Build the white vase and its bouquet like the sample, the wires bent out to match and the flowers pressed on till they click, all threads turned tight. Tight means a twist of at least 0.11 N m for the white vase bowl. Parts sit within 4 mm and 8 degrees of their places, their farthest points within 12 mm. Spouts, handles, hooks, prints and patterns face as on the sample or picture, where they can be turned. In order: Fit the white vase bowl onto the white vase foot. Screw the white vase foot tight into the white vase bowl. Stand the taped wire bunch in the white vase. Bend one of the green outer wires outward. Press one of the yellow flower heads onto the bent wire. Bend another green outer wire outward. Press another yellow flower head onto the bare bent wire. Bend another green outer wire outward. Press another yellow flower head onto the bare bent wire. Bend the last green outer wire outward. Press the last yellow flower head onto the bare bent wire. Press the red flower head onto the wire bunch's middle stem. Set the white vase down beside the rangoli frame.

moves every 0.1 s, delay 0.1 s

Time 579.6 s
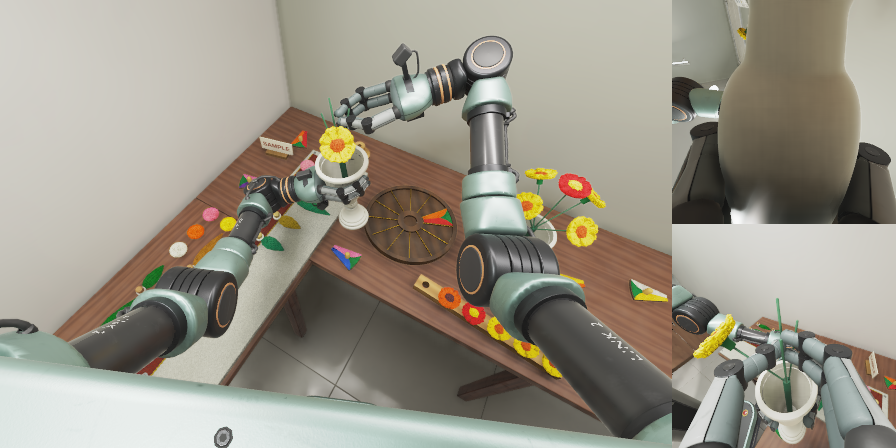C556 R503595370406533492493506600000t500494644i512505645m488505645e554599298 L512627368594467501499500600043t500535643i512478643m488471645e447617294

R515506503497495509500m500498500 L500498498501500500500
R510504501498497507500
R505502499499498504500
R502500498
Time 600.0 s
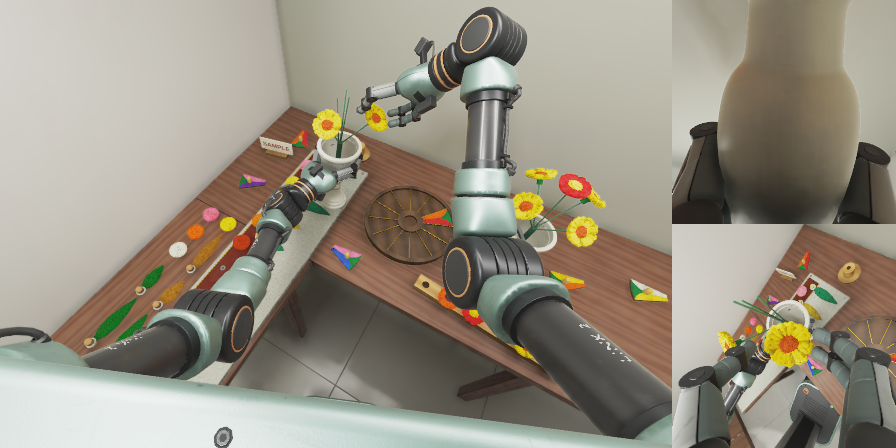C556 R521605387445576535584548526061t500460646i512539647m488539647e549599297 L506646403565492576424496564043t500534643i512478643m488471645e454620286

R514479492
R512482494
R509487495 Li500517495m500525493
R504492496
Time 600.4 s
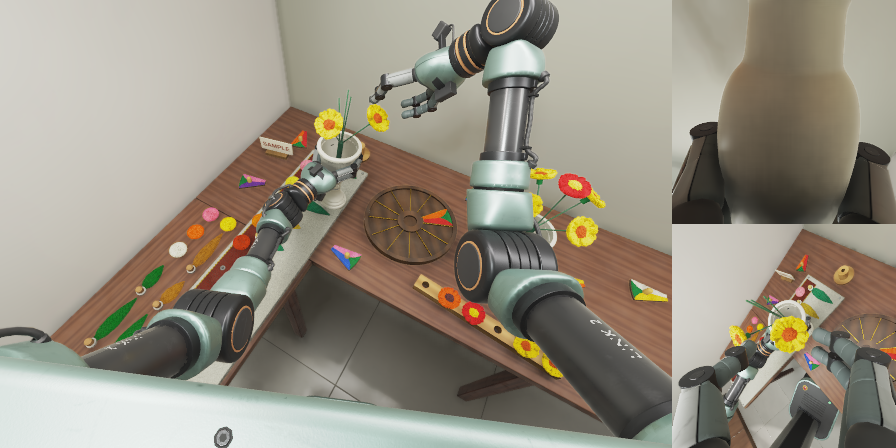C556 R526597385445576535584548526061t500460646i512539647m488539647e553598299 L506646403565492576424496564043t500534643i512478643m488471645e454620286

hold
hold
hold
R499497499501499500500t500508500i500492500m500492500 L500496497500501500500
R498496498503497500500t500512500i500488500m500488500 L501494496500503499500
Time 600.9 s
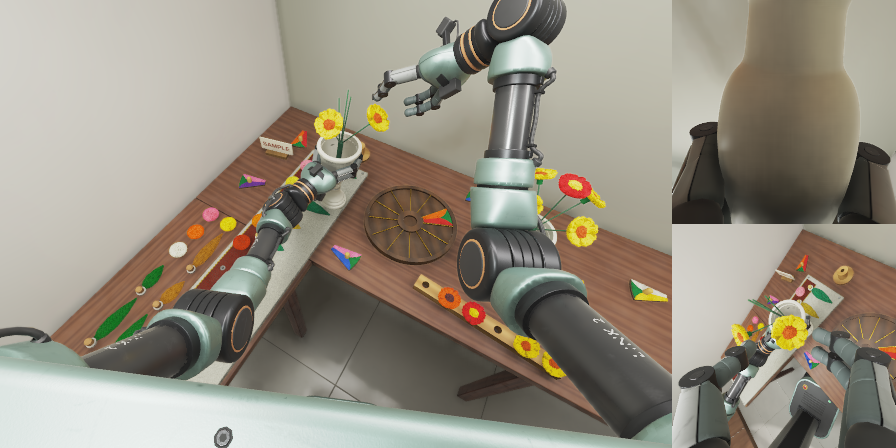C556 R527596384445576535584548526061t500460646i512539647m488539647e554597299 L506646403564492576424496564042t500534643i512478643m488471645e454620286

R497494498505493500500t500512500i500488500m500488500 L503492494501505498500
R495492497506490501500t500512500i500488500m500488500 L504489492502508497500
R494489497508487501500t500513500i500488500m500488500 L505486488503511496500
R493488496510485501500t500508500i500492500m500492500 L506484485503513495500
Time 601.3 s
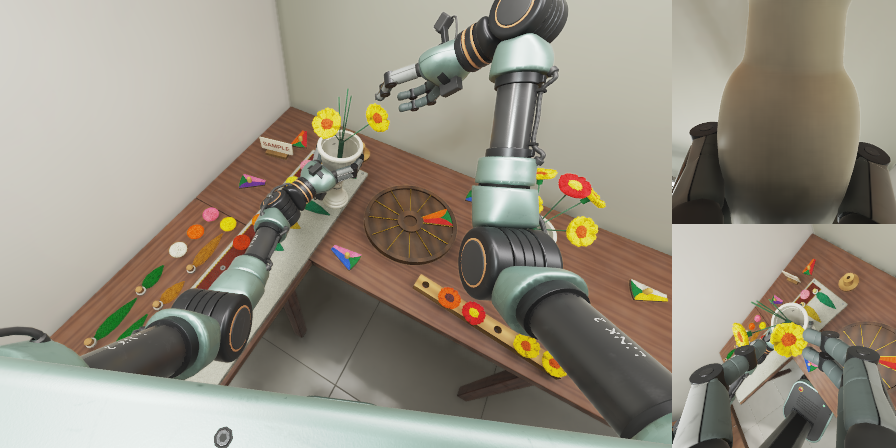C556 R525594384442574534581547536037t500473646i512527647m488527647e555597299 L508643401570489571428497570042t500534643i512478643m488471645e453620287

R492488495510484501500t500509497i500493498m500493498 L506483483503514494500
R492489494511484502500t500503500i500497500m500497500 L506483482503515495500
R492490494511483502500t500508498i500495499m500495499 L505484480502516495500
R493491493511483502500t500517493i500487496m500487496 L504484479502516495500
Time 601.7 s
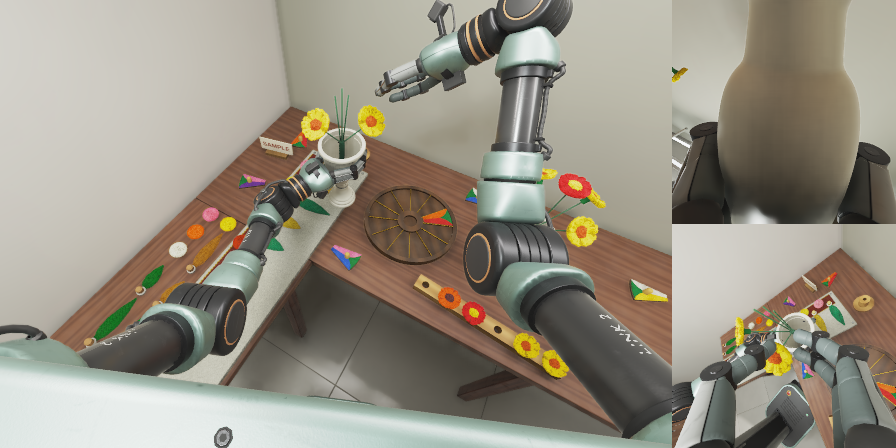C556 R522590383433568530569541560017t500484644i512518646m488518646e556596300 L510637395581480555443498582042t500534643i512478643m488471645e450619289

R494491493511483502500t500502500i500498500m500498500 L503485478501516496500
R495492492511484502500t500494502i500501501m500501501 L502487478501516497500
R495492491511483503500 L501487476501516497500
R495494490511484503500 L501488476501516497500
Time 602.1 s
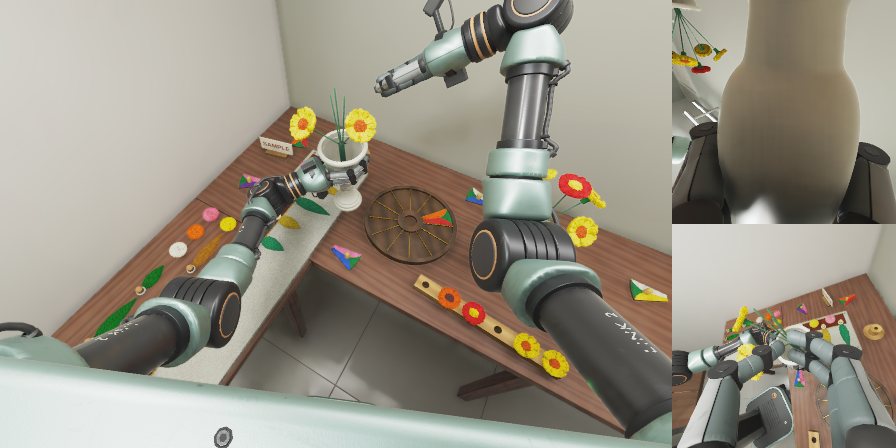C556 R519586380425562523550531581006t500490643i512513645m488513645e558595301 L512631386590474535464500593042t500534643i512478643m488471645e448618291

R496495490511484503500t500498501 L500489476500516497500
R497496489511483504500 L499490477500515497500
R497497488511483504500 L498491480500513498500
R497499488511484504500 L498492484500511499500
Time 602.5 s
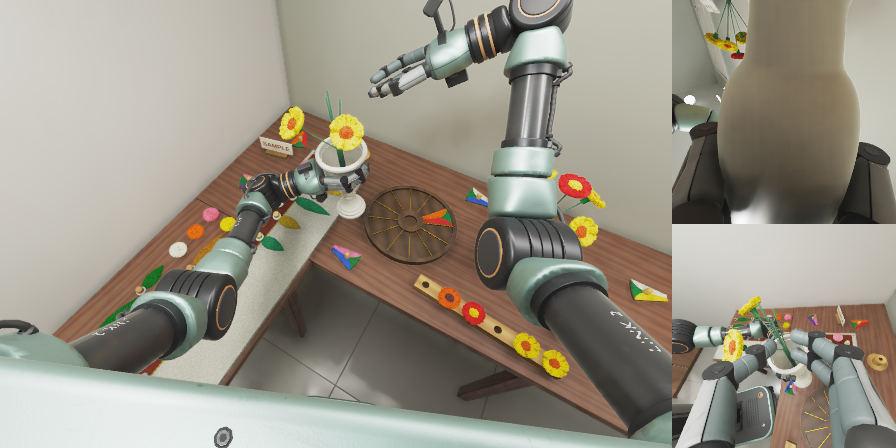C556 R517584376418555513528519594014t500483646i512515646m488515646e560594301 L512628376594470514486501599042t500534643i512478643m488471645e447617293

R494501489509486504500 L499495488500508499500
R490504490508488504500 L499496492500505500500
R486506492506491503500 L499497495500502500500
R486507494504494502500
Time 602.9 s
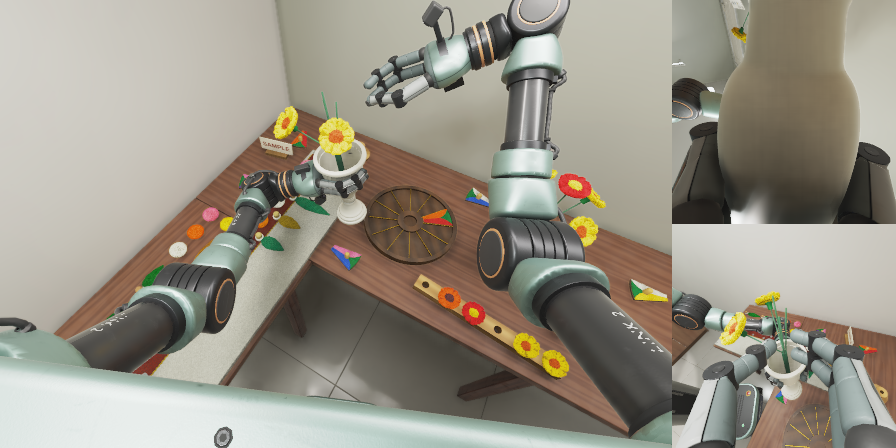C556 R514585372413549503507506600014t500483646i512515646m488515646e560595301 L511626371595468502498501600042t500534643i512478643m488471645e446616295

R487505496502497501500
R490504497
R494502498501500500500
hold
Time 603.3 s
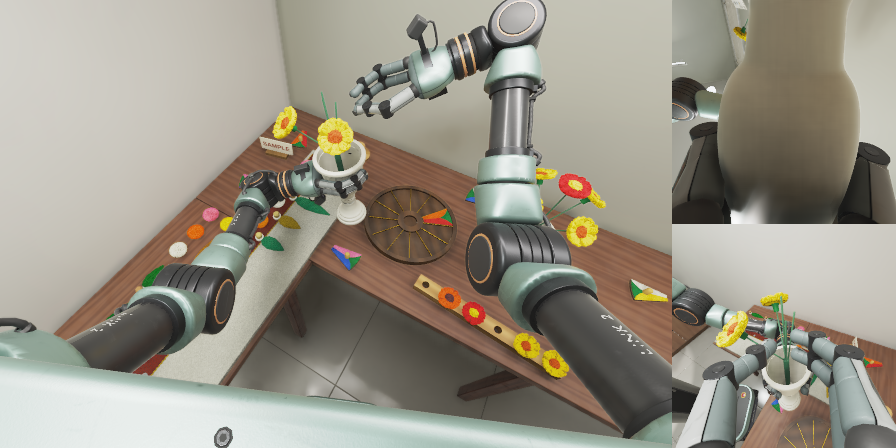C556 R509588371412547499500502600014t500483646i512515646m488515646e557596300 L511626370595468502498501600042t500534643i512478643m488471645e447616295

hold
hold
R496501498
R491504499499500501500
R483507500498500501500
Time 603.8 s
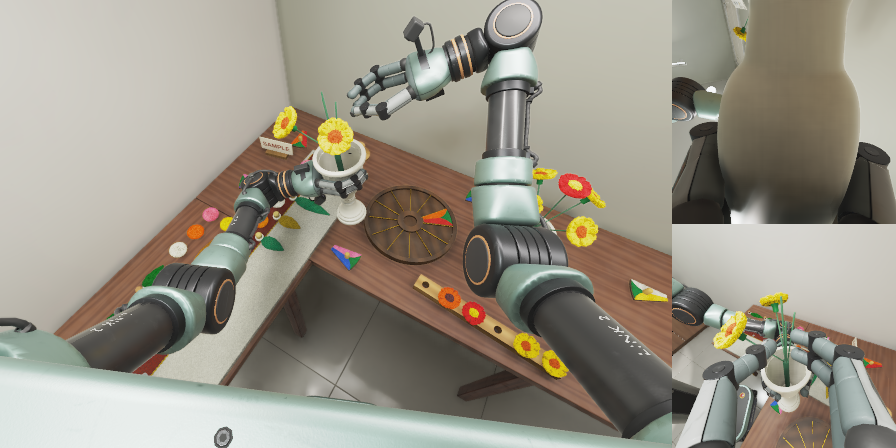C556 R508588371412547500501501600014t500483646i512515646m488515646e555597300 L511626370595468502498501600042t500534643i512478643m488471645e446616295

R479509500498500501500
R481509499
R488506499
R494502499
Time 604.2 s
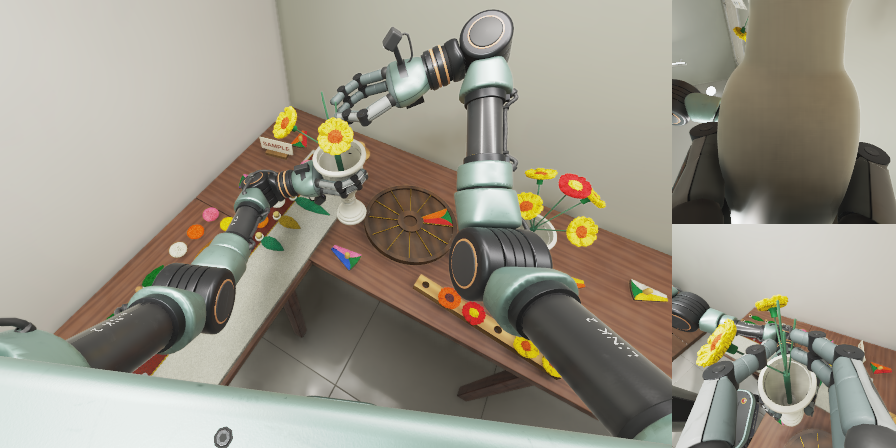C556 R501592371411546499500504600014t500483646i512515646m488515646e551597299 L511626370595468502498501600042t500534643i512478643m488471645e447616295

hold
hold
hold
hold
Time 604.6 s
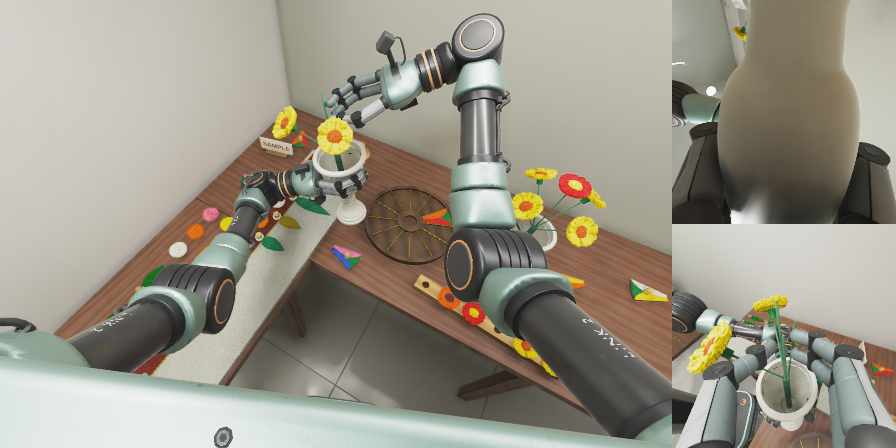C556 R499593372411546499500504600014t500483646i512515646m488515646e550597299 L511626370595468502498501600042t500534643i512478643m488471645e446616295

hold
R501498498
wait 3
Rt500505500i500496500m500496500
hold
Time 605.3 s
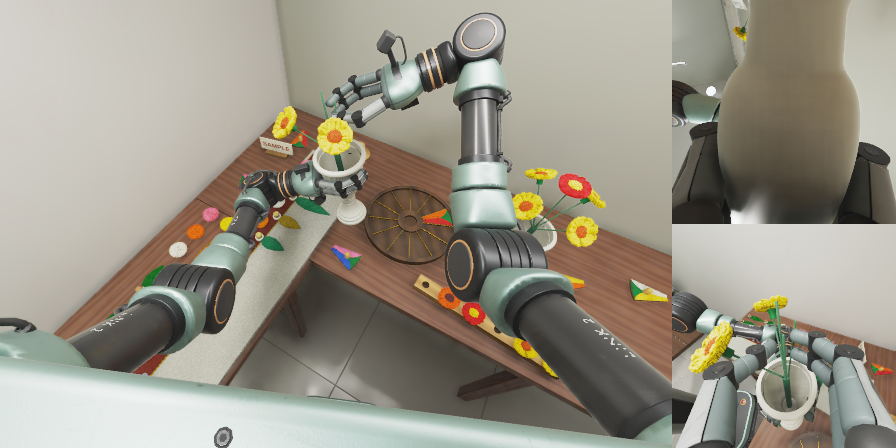C556 R499593372411546499501504600014t500483646i512515646m488515646e550597299 L511626370595468502498501600042t500534643i512478643m488471645e446616295

Rt500505500i500496500m500496500
Rt500505500i500496500m500496500
Rt500505500i500496500m500496500
Rt500505500i500496500m500496500
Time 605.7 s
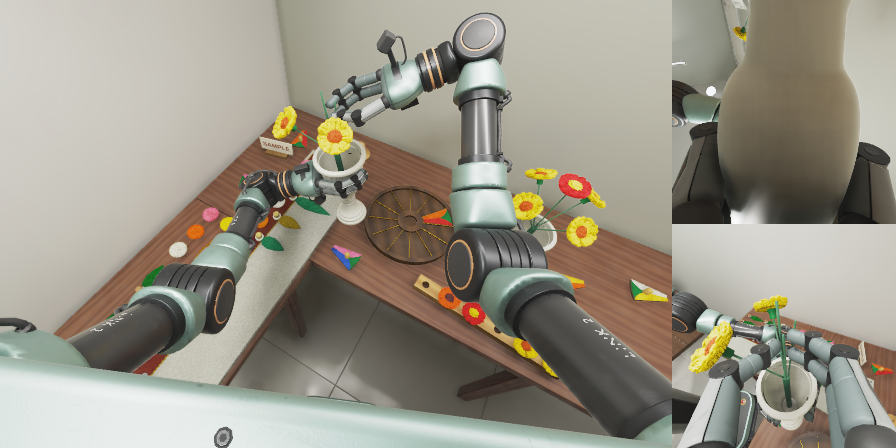C556 R499593372411546499501504600005t500489646i512511646m488511646e550597299 L511626370595468502498501600042t500534643i512478643m488471645e447616295

Rt500504500i500496500m500495500
Rt500501500i500496500m500501500
Rt500504498i500499499m500497499
Rt500508496i500497498m500494497
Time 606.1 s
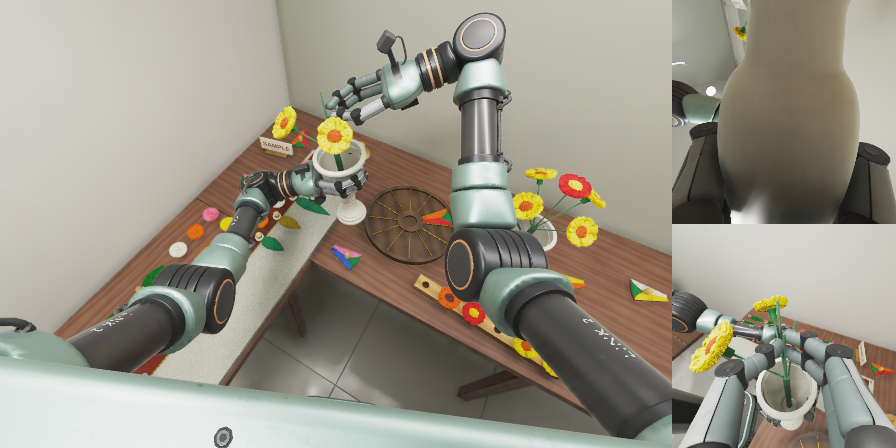C556 R499593372411546499501504600000t500492646i512507646m488509647e550597299 L511626370595468502498501600042t500534643i512478643m488471645e447616295

Rt500511494i500495497m500491496
Rm500490496
R501500498499500501500t500509496i500495498
R503501499498499504500
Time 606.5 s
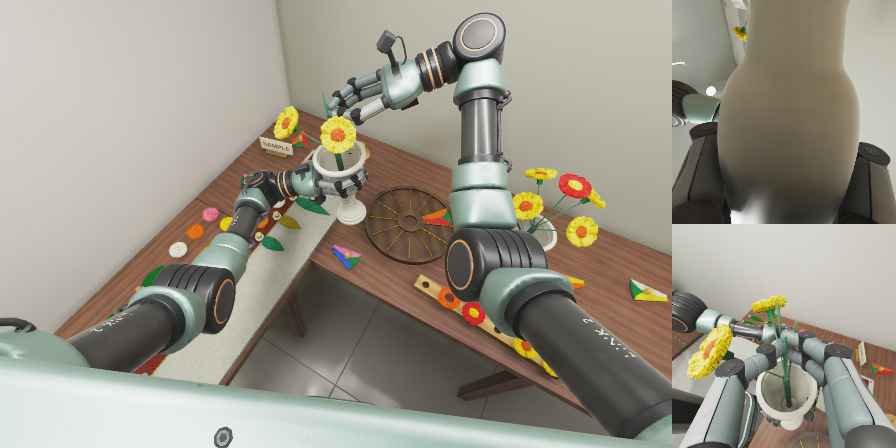C556 R499593372411546499501504600000t500496644i512504645m488507646e550597299 L511626370595468502498502600042t500534643i512478643m488471645e447616295

R508503501497498507500t500504499i500498500m500497499
R513503502497496510500t500501500i500500501m500499500
R516505503497495512500t500502499i500499500
R516506503497495513500
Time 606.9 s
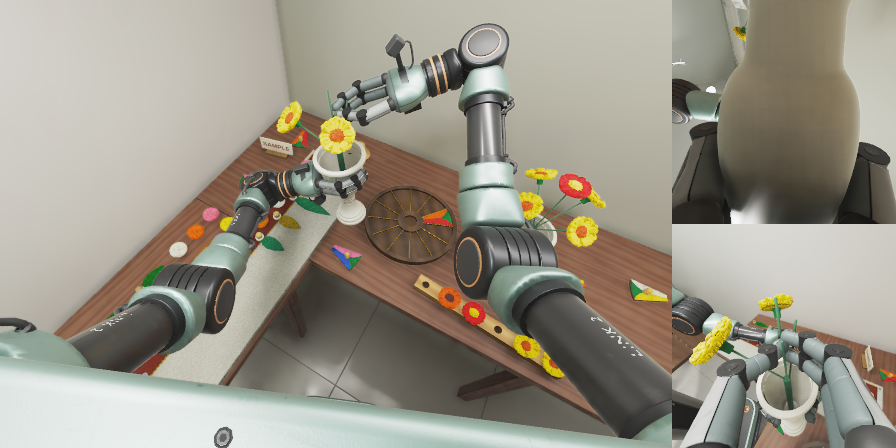C556 R502594372407537494497508600000t500496644i512505646m488505646e554596300 L511626370595468502498502600042t500534643i512478643m488471645e447616295

R514506501498496512500m500498499
R510503500499497509500t500504499i500498499
R505501499500498506500t500505498i500497499m500497499 Li500516496m500526492
R502499498500499502500t500503499i500498499m500498499 L500497498501500500500
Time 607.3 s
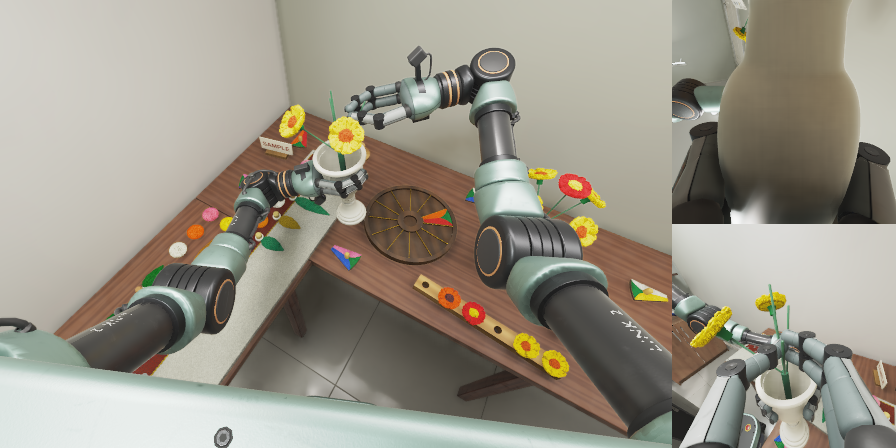C556 R507596374403521487489510599000t500496644i512505646m488506646e559593301 L511626370595468502498502600042t500534643i512478643m488471645e446616294

hold
L500498498
hold
hold
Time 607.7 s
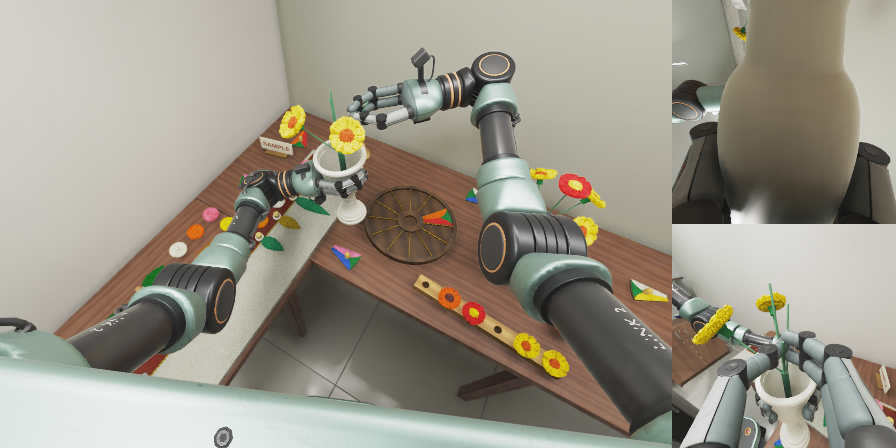C556 R508596374403519486488510599000t500497645i512505646m488506646e560593302 L511626370595468502498501600042t500534643i512478643m488471644e447616295

hold
R499499497
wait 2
R500499498
hold
Ri500499500
R501496498t500493501i500507501m500507501
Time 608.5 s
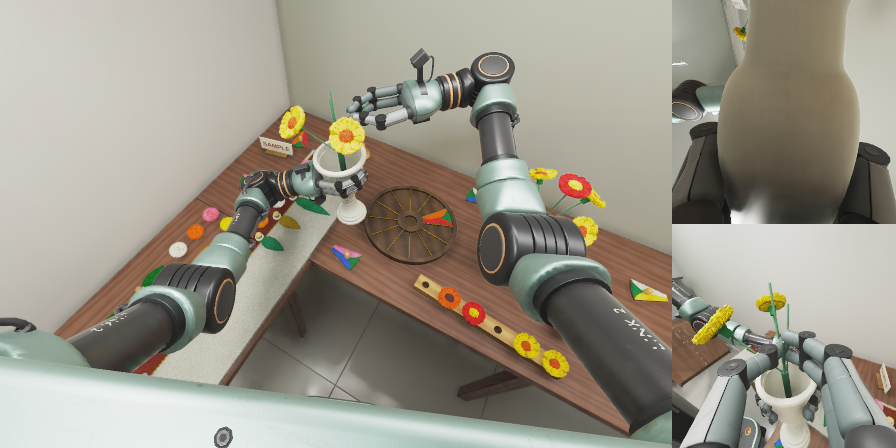C556 R508596373403519486488510599000t500497645i512505646m488506646e560593302 L511626370595468502498501600042t500534643i512478643m488471644e446616295

R502493499t500475502i500523502m500523502
R504488500t500467501i500532501m500532501
R506484501t500468500i500529500m500529500
R508479501i500519499
